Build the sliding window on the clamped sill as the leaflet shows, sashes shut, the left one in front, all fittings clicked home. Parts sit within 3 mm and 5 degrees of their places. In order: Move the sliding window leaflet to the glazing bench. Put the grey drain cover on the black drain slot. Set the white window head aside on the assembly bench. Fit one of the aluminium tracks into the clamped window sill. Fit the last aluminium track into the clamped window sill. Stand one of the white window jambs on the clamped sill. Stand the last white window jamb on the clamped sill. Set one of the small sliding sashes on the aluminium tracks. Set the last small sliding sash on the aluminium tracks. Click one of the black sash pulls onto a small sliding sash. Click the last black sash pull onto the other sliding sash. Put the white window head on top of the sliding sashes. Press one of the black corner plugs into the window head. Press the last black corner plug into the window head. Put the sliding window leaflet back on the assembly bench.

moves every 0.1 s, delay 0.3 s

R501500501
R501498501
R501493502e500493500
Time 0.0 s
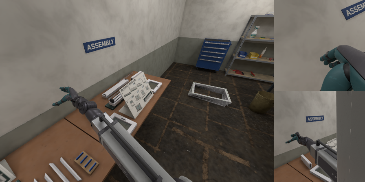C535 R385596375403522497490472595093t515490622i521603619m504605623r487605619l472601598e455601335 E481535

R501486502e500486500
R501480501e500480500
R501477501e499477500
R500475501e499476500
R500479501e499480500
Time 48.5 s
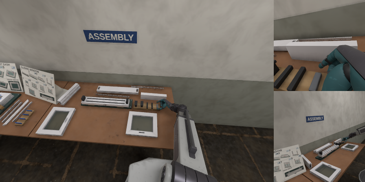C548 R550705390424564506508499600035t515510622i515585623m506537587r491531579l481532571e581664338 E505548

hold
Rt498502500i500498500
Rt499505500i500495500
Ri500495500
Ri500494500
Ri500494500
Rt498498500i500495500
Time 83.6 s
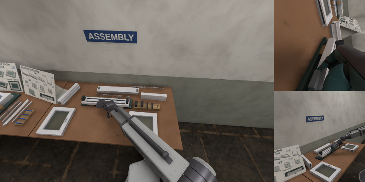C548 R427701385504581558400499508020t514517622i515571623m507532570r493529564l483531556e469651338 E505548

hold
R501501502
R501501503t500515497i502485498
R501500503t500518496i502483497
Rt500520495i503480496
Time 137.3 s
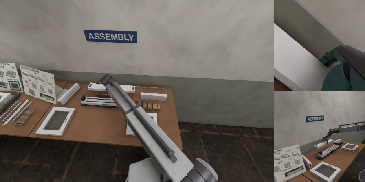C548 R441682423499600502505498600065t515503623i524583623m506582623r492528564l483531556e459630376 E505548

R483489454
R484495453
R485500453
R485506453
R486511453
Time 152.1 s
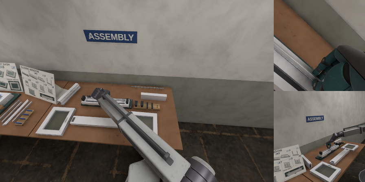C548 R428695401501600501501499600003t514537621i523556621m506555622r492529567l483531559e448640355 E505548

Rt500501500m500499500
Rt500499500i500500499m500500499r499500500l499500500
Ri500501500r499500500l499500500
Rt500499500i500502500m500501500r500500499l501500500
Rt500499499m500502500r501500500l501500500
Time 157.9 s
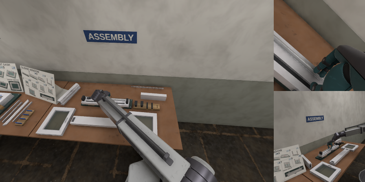C548 R429694397501600502501498600019t515530622i523564623m506563620r492531578l482533570e449640351 E505548

Rm500506505
R500511498m501507505
R500506498i500500501m501507505
R500500498m501508505
R500494499
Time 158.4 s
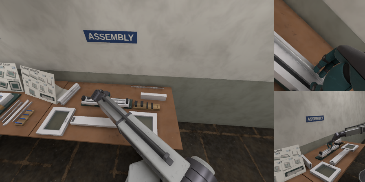C548 R429694397502600503501497600019t515530622i524565622m506562621r492531578l482533570e449640351 E505548

R500488500
R501484500m500501500
R502485500m500496497
R501491501
R501497501m500497498
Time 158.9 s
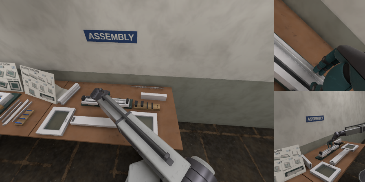C548 R429690396501600501501499600022t515530622i524565623m507570626r492531578l482533570e450636350 E505548

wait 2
Rt501500500
Rt514505501i500508501m500505501r499501502
Rt538522493i502539495m500526503r498506515l499502507
Rt548540478i503558484m499555496r493546539l493518525
Rt536554463i502561469m498565483r493585530l482556529
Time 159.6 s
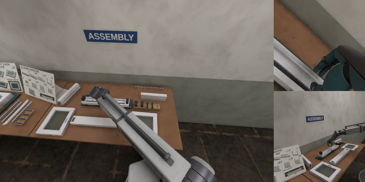C548 R429687396501600500501500600020t515530622i524565623m507566623r492531578l482533570e450633350 E505548

Rt505555457i501539472m498557470r493594501l479577508
Rt491536471m498528480r497563482l485564490
Rt489518486i499502497m499509492l494530486
Rt495503498i496489512m499493506r500508493l499508493
Rt497487508i491461527m499465521r501485510l499499500
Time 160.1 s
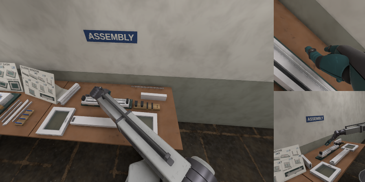C548 R429687396501600500501500600035t569585588i527635598m505636610r484609615l465583602e450633350 E505548

Rt490472513i492431526m500418512r503439518l504470514
Rt479459509i496427513m502405483r506411497l514434506
Rt469457497i499453501m502433470r507419471l519426483
Ri499480497m502472475l513450470
Rt487484496m501493491l508482478
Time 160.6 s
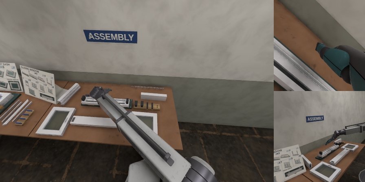C548 R429687396501600500501500600000t554590584i519602619m504607622r484614613l460607593e450633350 E505548

Rt493493499i500497499m501496492r501496492l505496491
R502499502t497497498r501497493l502499496
R507496506501502501500t498497498i501496499l502499497
R514494512503505502500m500499498l501500498
R524496521506509503500i500497499r500500499
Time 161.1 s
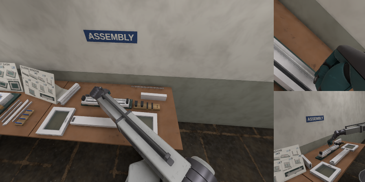C548 R429687396501600500501500600000t523547582i517554620m506538592r491533583l479533574e450633350 E505548

R532499529508512505500t499500500
R538502532509513506500
R541504532510514506500
R543505532510514506500i500499500
R544505531510513506500i500501500
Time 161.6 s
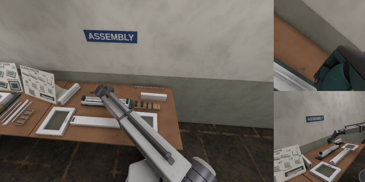C548 R439685405497600508514492599000t522545580i518550619m506537588r491531578l481532571e457633354 E505548

R545507529510512507500i500500501
R546507528510512507500
R547507527509512507500i500499500
R547509526508511507500i500499500
R547509526507511507500i499500500
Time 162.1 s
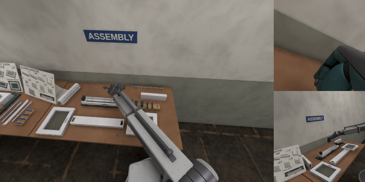C548 R462687423489595528539479590000t521545580i518550619m506537588r491531578l481532571e473641362 E505548

R547510526505512507500i500501500
R547510526502512505500
R546509526499512502500
R546509525496513500500
R547509524494513499500
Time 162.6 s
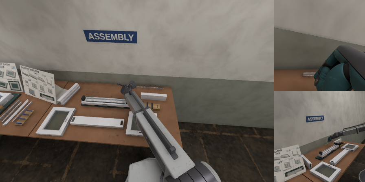C548 R487692438484589543561475575000t521545580i518550619m506537588r491531578l481532571e491649372 E505548

R548508523493513498500
R548509521492513498500
R545511518491512498500
R540514515491510498500
R527515510493507498500
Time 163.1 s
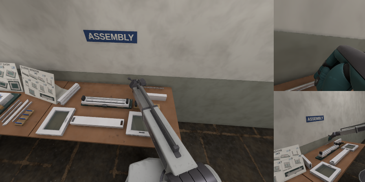C548 R513697452493592539577480561000t521545580i518550619m506537588r491531578l481532571e504651390 E505548

R514514505496504498500
R506509501
hold
R501500500
hold
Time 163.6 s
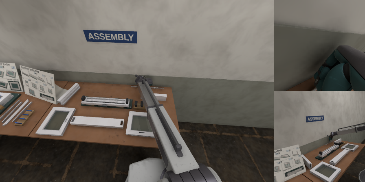C548 R530705458501596527585485550000t521545580i518550619m506537588r491531578l481532571e513655404 E505548

hold
R501506500
R501512500500500501500
R500515500
R500515500
R501511500
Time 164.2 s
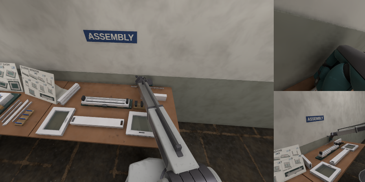C548 R531707458501596527585485550000t521545580i518550619m506537588r491531578l481532571e513657404 E505548

R501507500
R501504500
hold
Ri500499500
hold
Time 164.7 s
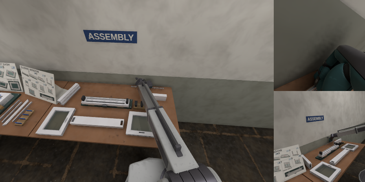C548 R531713458501596527586485550000t521545580i518550619m506537588r491531578l481532571e513662404 E505548

hold
R499500499
R498499498
R498499495
R499499492
R500500490
R500500490
R500500490
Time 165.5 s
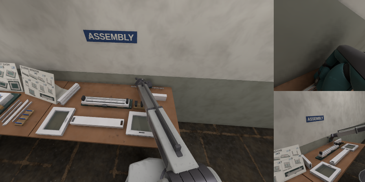C548 R530713457501596527586485550000t521545580i518550619m506537588r491531578l481532571e513662403 E505548

R500500490
R500500490
R501499491
R502496496
R503493501
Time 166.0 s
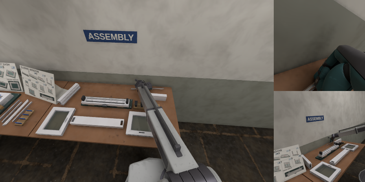C548 R529713451501596527586485550000t521545580i518550619m506537588r491531578l481532571e512662398 E505548

R503489501
R502488500
R501492500
R501497501
hold
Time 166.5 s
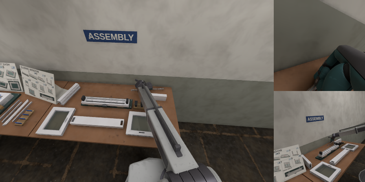C548 R530710449501596527586486550000t521545580i518550619m506537588r491531578l481532571e513659396 E505548

hold
R501495500
R501490500
R501488500
R501490500
